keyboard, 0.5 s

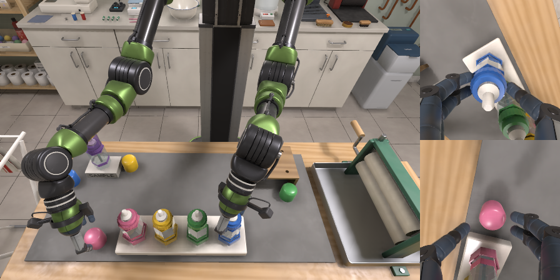R -319 647 232, 0 100 0, -36 0 93, 59, tips 0 -38 145, 12 38 146, -12 38 146. L 64 590 251, 0 100 0, -57 0 -82, 47, tips 0 32 145, 12 -32 147, -12 -32 147. Base. Camera 734, 1 75 66, 100 -2 0

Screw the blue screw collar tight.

L> a1 f1 e41 x19 thumb 0 -24 -7 index 0 18 -5 middle 0 16 -5
